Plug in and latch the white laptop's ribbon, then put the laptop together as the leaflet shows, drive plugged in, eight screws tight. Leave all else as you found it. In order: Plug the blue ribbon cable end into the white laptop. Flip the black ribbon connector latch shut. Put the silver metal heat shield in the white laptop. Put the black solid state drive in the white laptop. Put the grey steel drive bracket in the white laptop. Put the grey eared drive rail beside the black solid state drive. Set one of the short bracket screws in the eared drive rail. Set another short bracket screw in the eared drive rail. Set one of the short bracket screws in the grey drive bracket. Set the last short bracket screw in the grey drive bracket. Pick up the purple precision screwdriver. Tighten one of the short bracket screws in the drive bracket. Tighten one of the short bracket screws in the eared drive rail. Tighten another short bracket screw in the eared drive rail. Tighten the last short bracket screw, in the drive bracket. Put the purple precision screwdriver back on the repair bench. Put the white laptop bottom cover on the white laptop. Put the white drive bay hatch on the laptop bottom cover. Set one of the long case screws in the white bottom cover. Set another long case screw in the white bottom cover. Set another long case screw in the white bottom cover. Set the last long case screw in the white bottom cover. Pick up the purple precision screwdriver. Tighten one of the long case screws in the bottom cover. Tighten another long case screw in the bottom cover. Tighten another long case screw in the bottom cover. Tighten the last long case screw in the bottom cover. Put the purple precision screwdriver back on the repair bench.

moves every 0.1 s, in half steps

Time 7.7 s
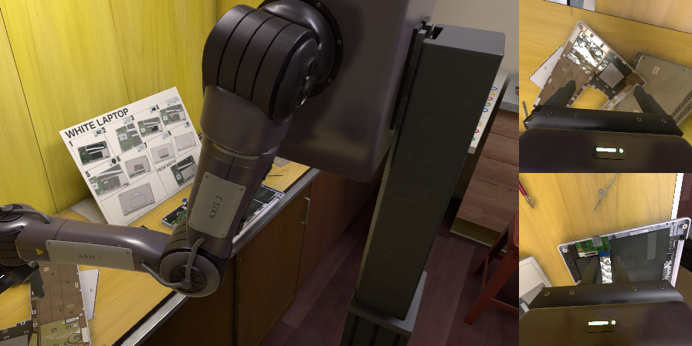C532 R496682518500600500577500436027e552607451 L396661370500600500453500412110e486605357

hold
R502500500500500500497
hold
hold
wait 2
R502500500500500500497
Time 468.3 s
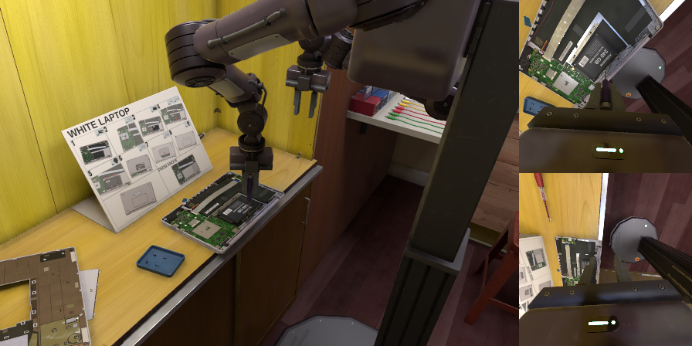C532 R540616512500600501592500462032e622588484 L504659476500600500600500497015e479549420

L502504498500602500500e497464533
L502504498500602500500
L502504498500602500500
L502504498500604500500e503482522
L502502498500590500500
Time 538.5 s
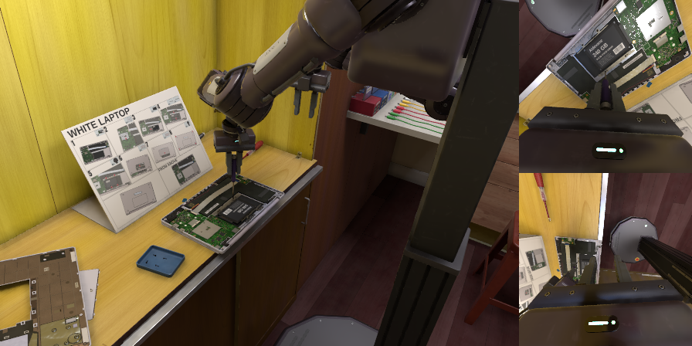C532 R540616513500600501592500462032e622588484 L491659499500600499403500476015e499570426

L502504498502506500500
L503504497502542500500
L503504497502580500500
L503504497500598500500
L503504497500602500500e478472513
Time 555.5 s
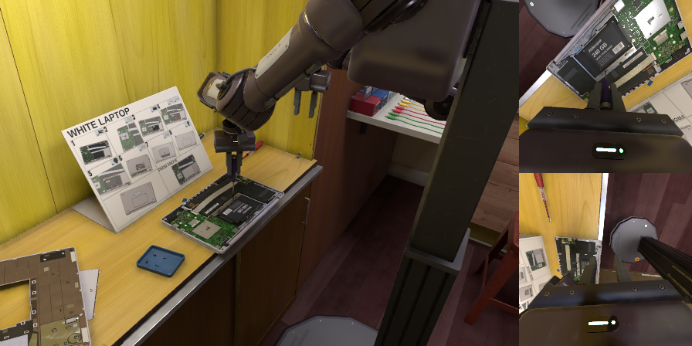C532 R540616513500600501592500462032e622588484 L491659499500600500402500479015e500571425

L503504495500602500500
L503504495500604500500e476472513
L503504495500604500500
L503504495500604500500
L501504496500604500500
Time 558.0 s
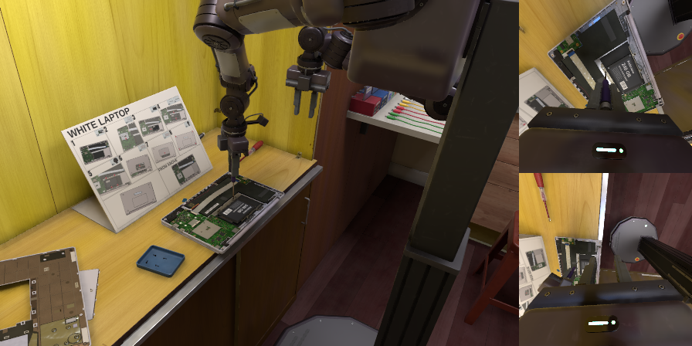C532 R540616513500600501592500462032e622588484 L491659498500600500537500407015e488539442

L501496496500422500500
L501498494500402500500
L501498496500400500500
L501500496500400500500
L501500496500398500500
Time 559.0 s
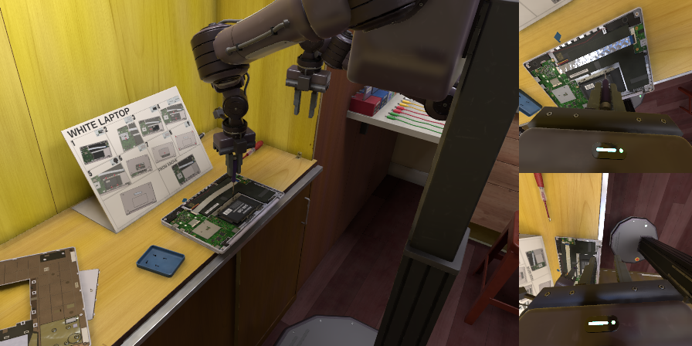C532 R540616513500600501592500462032e622588484 L492658498500600500586500551015e488554433

L502500498500398500500
L502498500500398500500
L502498500500400500500
L502500500500400500500
L502500500500400500500
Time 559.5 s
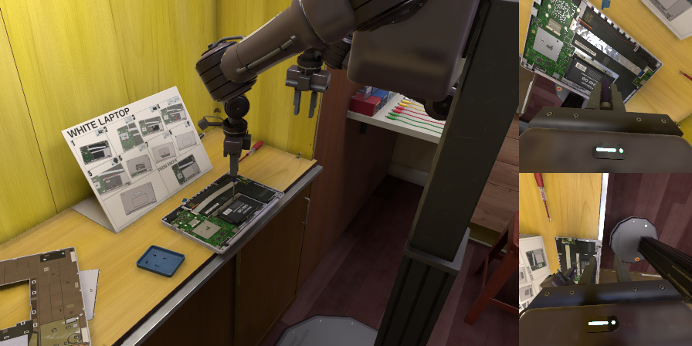C532 R540616513500600501592500462032e622588484 L492658498500600500498500600015e492561429

L502498500500400500500
L502498498500400502500
L502500498500398502500
L500500500500398500500
L500498500500400500500
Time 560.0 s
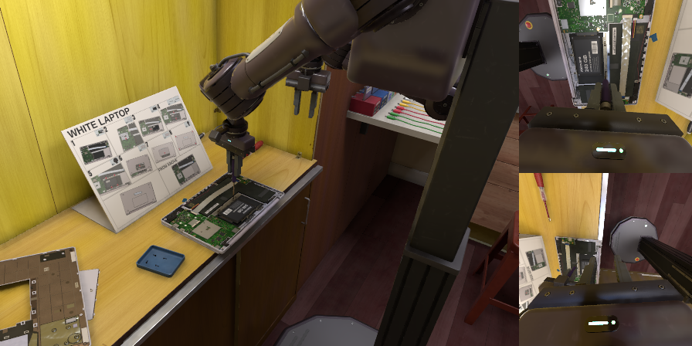C532 R540616513500600501592500462032e622588484 L492659498500600500417500556015e496567427

L500498500500400500500
L500498500502400500500
L500500498500406500500
L501502496500442500500
L502504498500480502500
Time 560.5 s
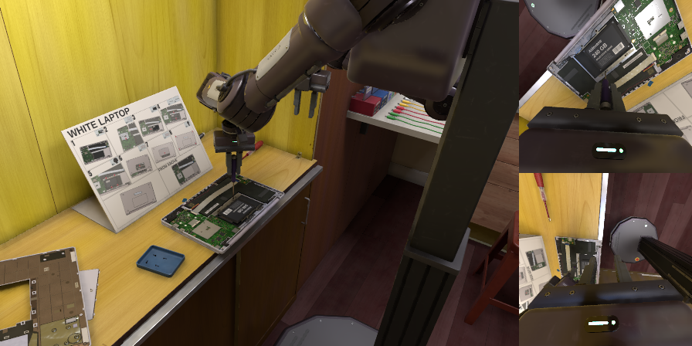C532 R540616513500600501592500462032e622588484 L491659499500600500403500478015e501572424

L502504500
hold
hold
L500504498
L500504498502508500500
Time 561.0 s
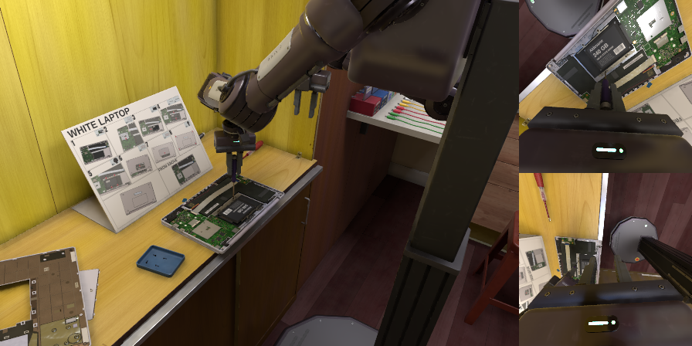C532 R540616513500600501592500462032e622588484 L492659499500600499403499476015e501572425

L502504498502544500500
L502504498502582500500
L503504497502600500500
L503504497500604500500
L503504497500604500500
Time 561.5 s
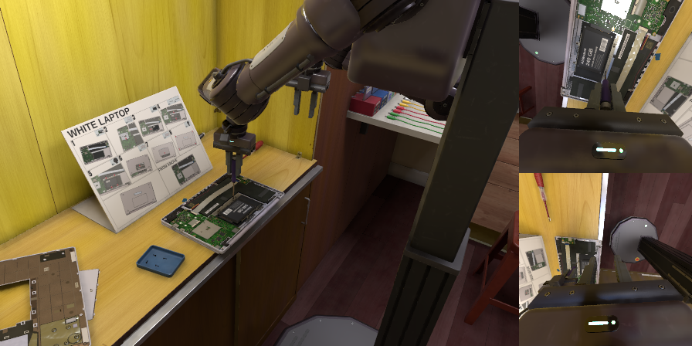C532 R540616513500600501592500462032e622588484 L492659499500600500410500543015e497568427

L503504495502604500500
L503504495502604500500
L501504496500604500500
L502504498500604500500
L501504496500604500500
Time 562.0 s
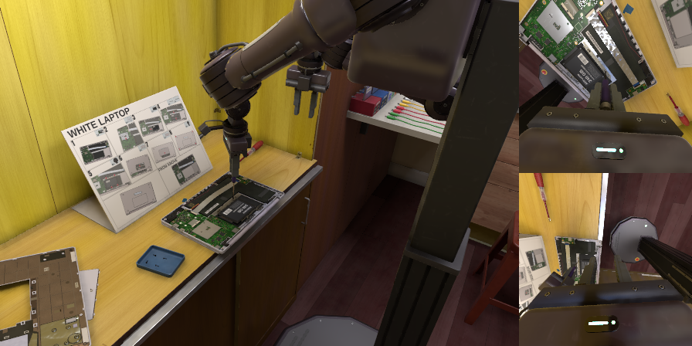C532 R540616512500600501592500462032e622588484 L492659498500600500474500596015e493562429

L501504496500604500500
L501504496500604500500
L501504496500604500500
L501504496500606498500
L499504496500606498500e494470518
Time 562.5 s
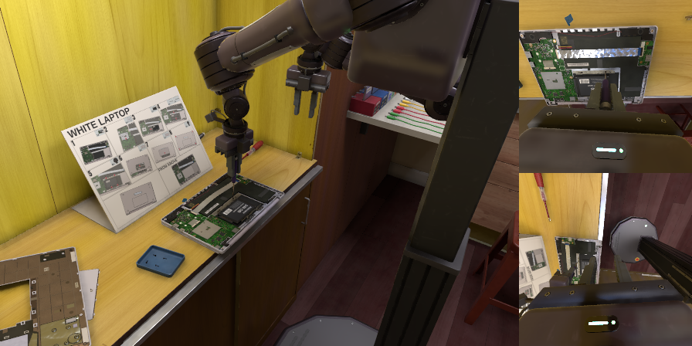C532 R540616513500600501592500462032e622588484 L492659498500600500564500577015e490555433

L501504496500604500500
L501504496500604500500
L501504496500604500500
L499504496500604498500
L500504498500604500500
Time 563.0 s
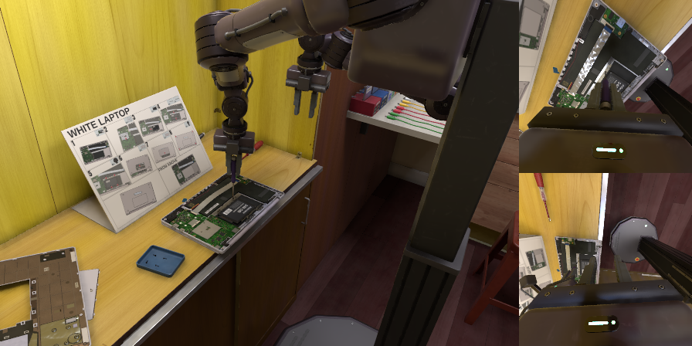C532 R540616513500600501592500462032e622588484 L491659498500600500598500482015e488548437

L500504498500604500500
L500504498500604500500
L500504498500604500500
L500504498500596500500
L499498496500562500500
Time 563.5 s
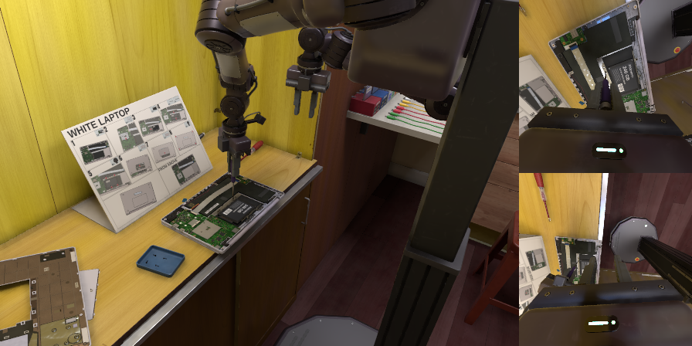C532 R540616513500600501592500462032e622588484 L491659498500600499544500410015e489540443

L499494496502518500500
L499494494502464500500
L501496494500420500500
L501498494500402500500
L501498496500400500500
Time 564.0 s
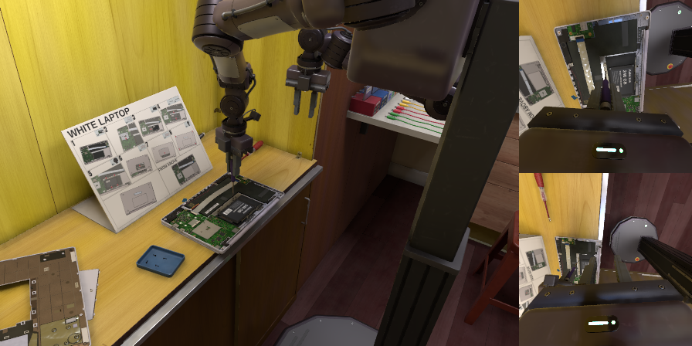C532 R540616513500600501592500462032e622588484 L491658498500600500569500428015e487543439

L501500496500400500500
L503500497500400500500
L503500497500400500500
L503498497500400500500
L502498498500398500500
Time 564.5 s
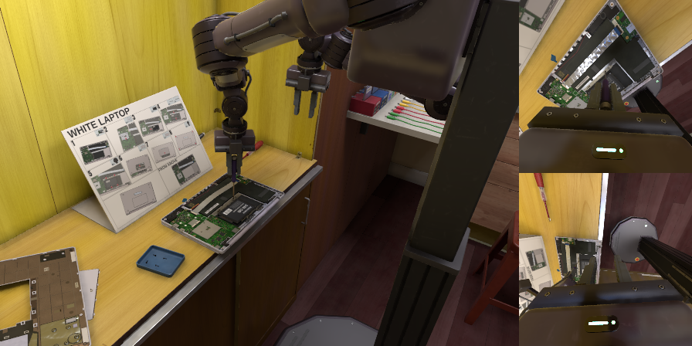C532 R540616513500600501592500462032e622588484 L492658498500600500597500524015e488551434

L502500498500398500500
L503500497500400500500
L504498499500400500500
L502498500500400502500
L502500498500400500500
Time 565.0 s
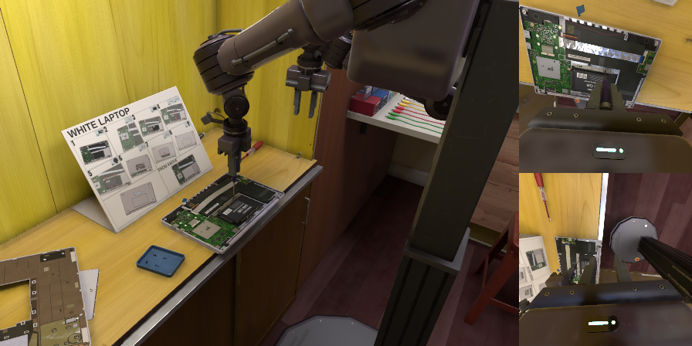C532 R540616513500600501592500462032e622588484 L492658498500600500536500593015e490558430

L502500500500400500500
L500500500500398500500
L502498500500400500500
L502498498500400500500
L502498500500400500500
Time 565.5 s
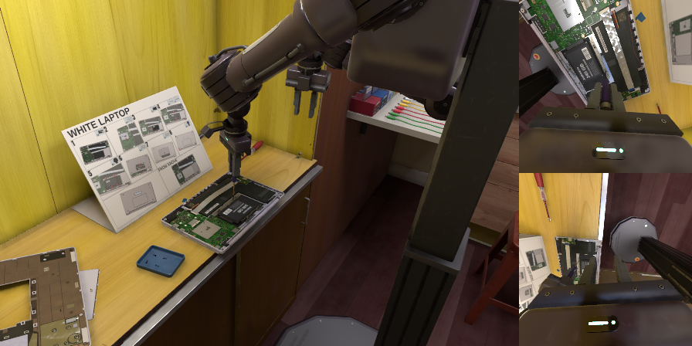C532 R540616513500600501592500462032e622588484 L492658498500600500444500583015e494564427

L500500500500400500500
L500500500500398500500
L500498500500398502500
L500498498500400502500
L500500498500406500500e516514497
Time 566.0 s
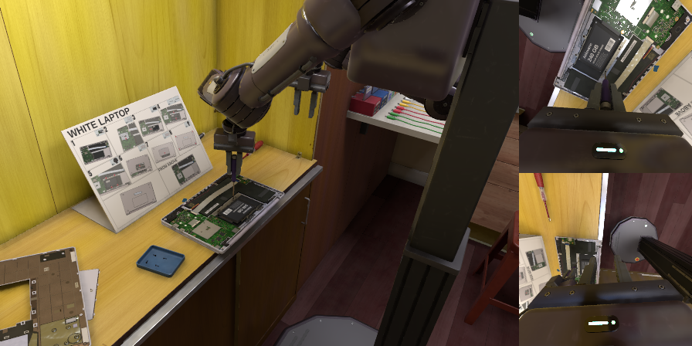C532 R540616513500600501592500462032e622588484 L492659499500600500400500502015e499571425

L500502498500442500500
L502504500500480500500
L502504500
hold
hold
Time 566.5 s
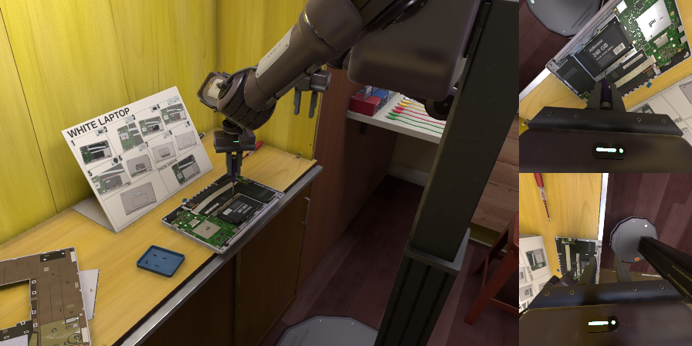C532 R540616512500600501592500462032e622588484 L491659499500600499403499476015e501571425

L503504497502544500500
L503504497502586500500
L503504497502602500500
L503504497500604500500
L503504497500604500500
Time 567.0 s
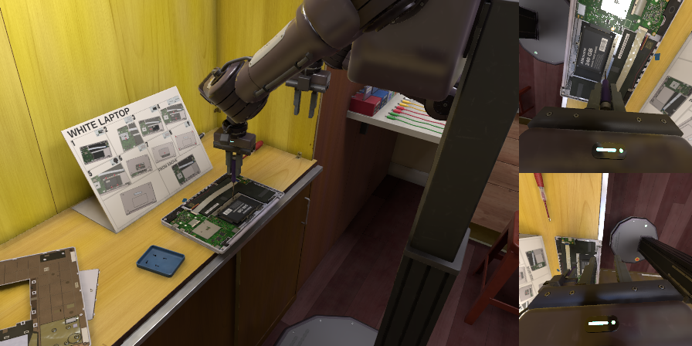C532 R540616512500600501592500462032e622588484 L492659499500600500410500543015e497567427

L503504495500604500500
L503504495500604498500
L501504496500604498500
L503504495500604500500
L503504495502604500500
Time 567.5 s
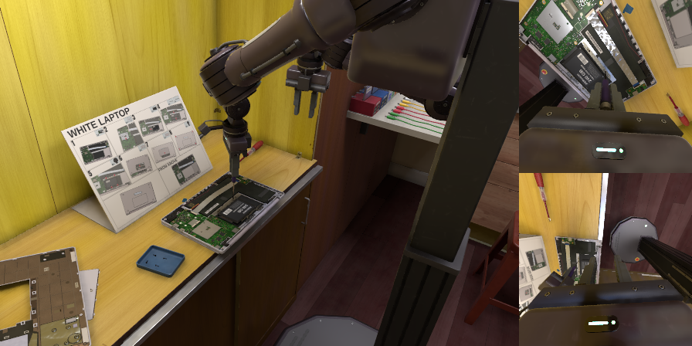C532 R540616513500600501592500462032e622588484 L492659499500600500483500599015e493561430

L501504494500604500500
L501504496500604500500
L501504496500606500500
L499504496500604500500
L499504496500604500500
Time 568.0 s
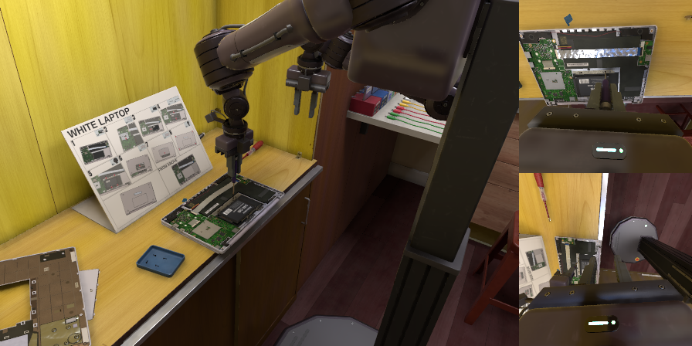C532 R540616513500600501592500462032e622588484 L492659498500600500571500571015e489555433

L499504496500604500500
L499504496500604500500
L499504496500604500500
L499504496500604500500
L500504498500604500500
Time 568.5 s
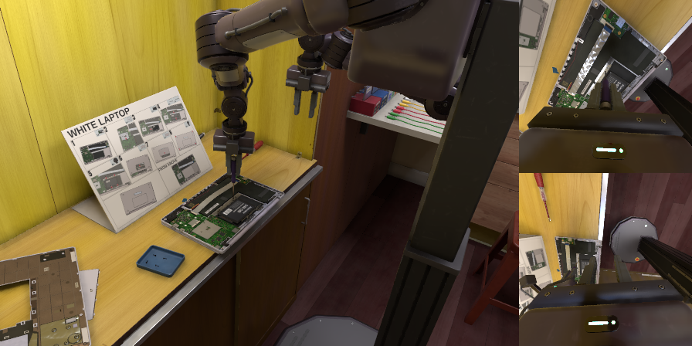C532 R540616513500600501592500462032e622588484 L491659498500600499598500482015e488547437

L500504498502604500500
L500504498502604500500
L500504498502604500500
L500504498500598500500
L500498498500562502500
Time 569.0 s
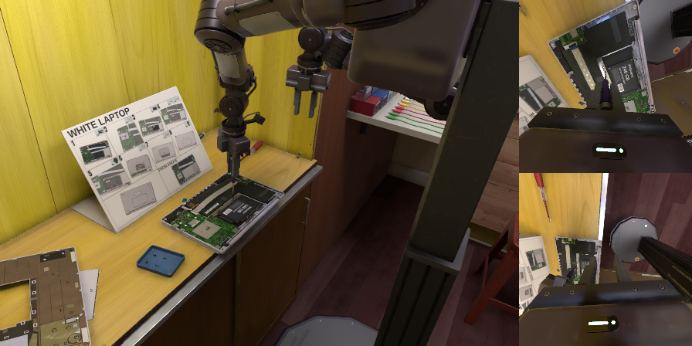C532 R540616513500600501592500462032e622588484 L491659498500600500551499414015e489540443

L502494498500516502500
L501494496500462500500
L501496494500422500500
L501498494500404500500
L501498494500400500500
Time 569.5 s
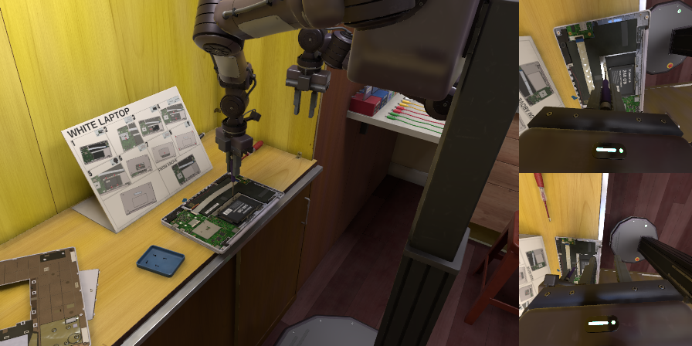C532 R540616513500600501592500462032e622588484 L491658498500600499575500434015e488543440

L501500496500398500500
L502500498500398500500
L503500497500400502500
L503500497500400502500
L503498497502400500500
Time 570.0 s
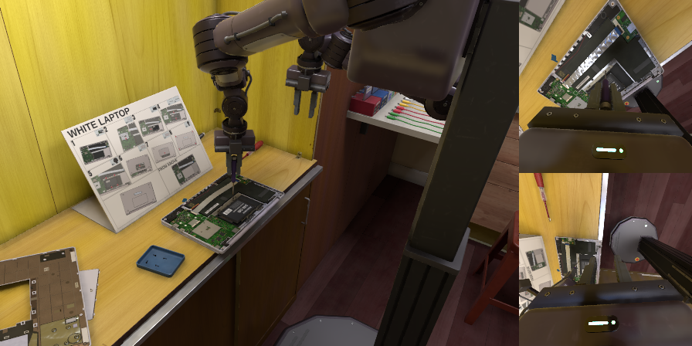C532 R540616513500600501592500462032e622588484 L492659498500600499599500515015e488550435

L502498498500400500500
L502500498500400500500
L504500499500398500500
L502498500500398500500
L502498500500400500500
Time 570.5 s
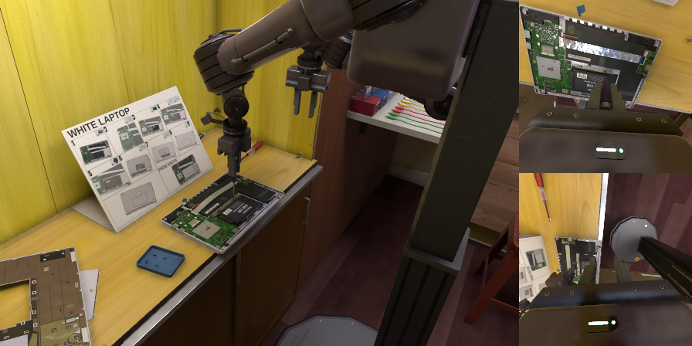C532 R540616513500600501592500462032e622588484 L492658498501600500536500593015e490557431

L502500500500400502500
L502500500500398502500
L502498500500400500500
L502498498500400500500e511516496
L500500500500398500500
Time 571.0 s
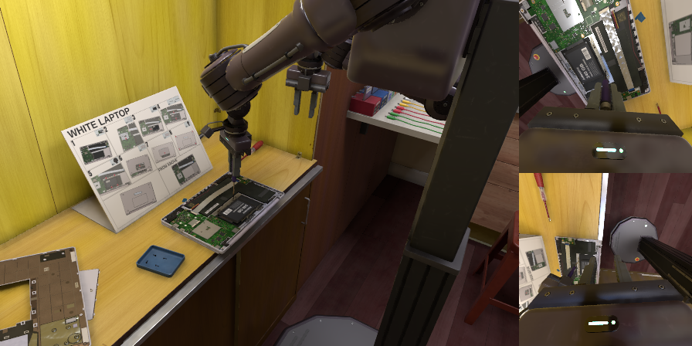C532 R540616513500600501592500462032e622588484 L492659498500600500445500583015e494564428

L500500500500398500500
L502498500500400500500
L500498498500400500500
L500498498500400502500
L500500498500406502500
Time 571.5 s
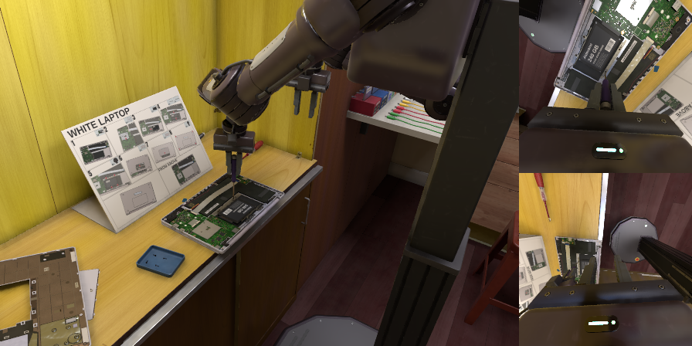C532 R540616513500600501592500462032e622588484 L492659499500600500400500502015e499569426

L500502498502442500500
L502504498502480500500
L502504498
hold
hold
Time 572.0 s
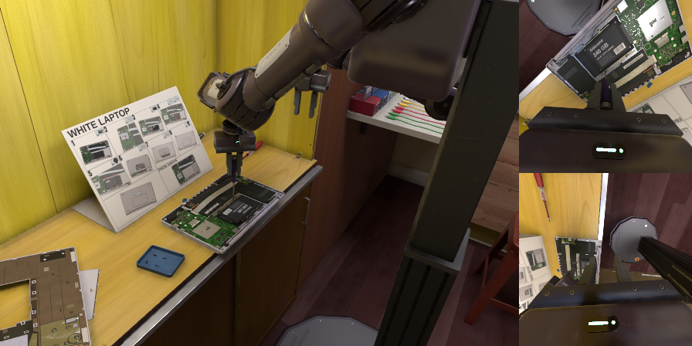C532 R540616513500600501592500462032e622588484 L492659499500600500403500476015e500571425

L502504498500544500500
L502504498500586500500
L502504498500602500500
L503504497500604500500
L503504495500606500500
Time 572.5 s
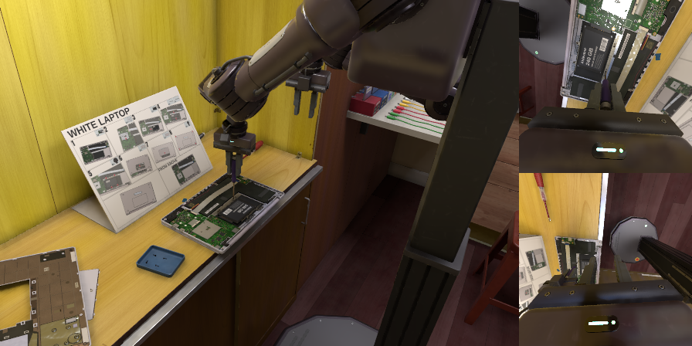C532 R540616513500600501592500462032e622588484 L492659499500600500410500543015e496567427

L501504496502604500500
L501504496502604500500
L501504496500604500500
L501504496500604500500
L501504496500604500500
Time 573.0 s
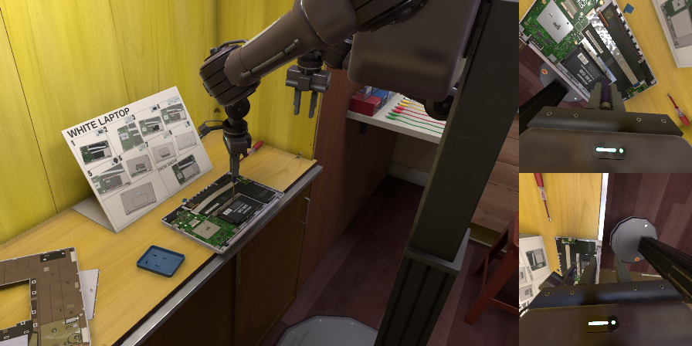C532 R540616513500600501592500462032e622588484 L492659498501600500483500599015e492561430

L501504496502604500500
L501504496502604500500
L501504496502606500500e490470519
L502504498500606500500
L502504498500604500500
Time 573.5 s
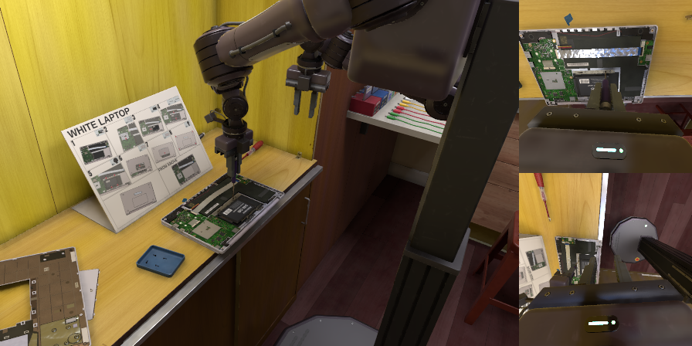C532 R540616512500600501592500462032e622587484 L492659498500600500571500570015e489553434

L502504498500604500500
L500504498502604500500
L500504498502604500500
L500504498502604500500
L500504498502604500500
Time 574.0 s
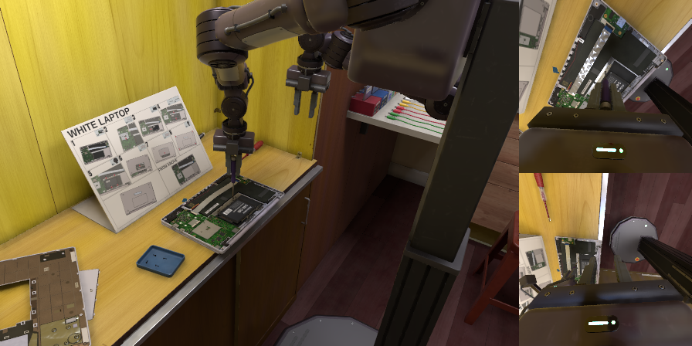C532 R540616512500600501592500462032e622587484 L491659498500600499598500483015e488546438

L500504498500604500500
L502504500500604500500
L502504498500606500500e505484513
L502502498502598500500
L499498496502562500500
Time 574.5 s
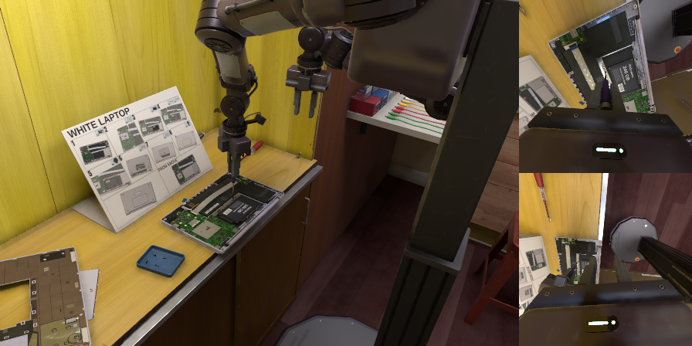C532 R540616513500600501592500462032e622587484 L491659498499600500544500410015e489540443

L499494496500516500500
L499494494500462500500
L501496496500420500500
L501498496500404500500
L501498496500400500500
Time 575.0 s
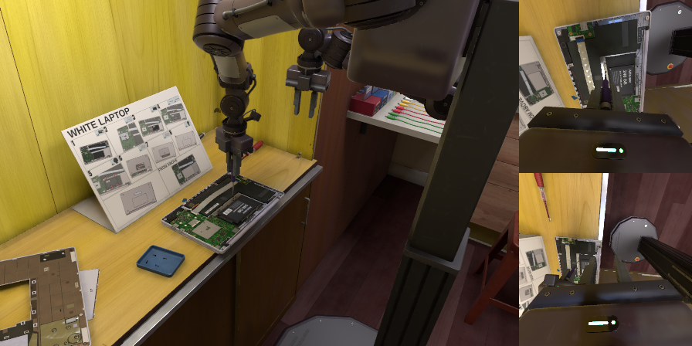C532 R540616513500600501592500462032e622587484 L491658498500600500576500434015e488543440

L501500496500398500500
L503500495500400500500
L503500497500400500500
L502500498500400500500
L503498497500400500500
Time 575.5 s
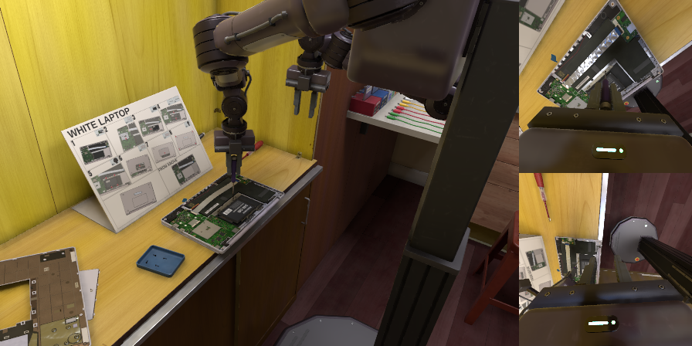C532 R540616513500600501592500462032e622587484 L491659498500600499599500515015e488550435

L503498497500400502500
L502500498500398502500
L502500500500398500500
L502498500500400500500
L504498499500400500500
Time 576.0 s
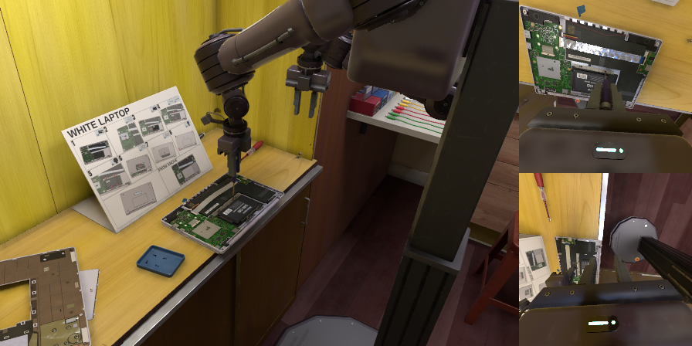C532 R540616513500600501592500462032e622587484 L492659498500600500536500593015e490557431

L502500500500400500500
L500500500500400502500
L502498498500398502500
L502498498500398500500
L500498500502400500500
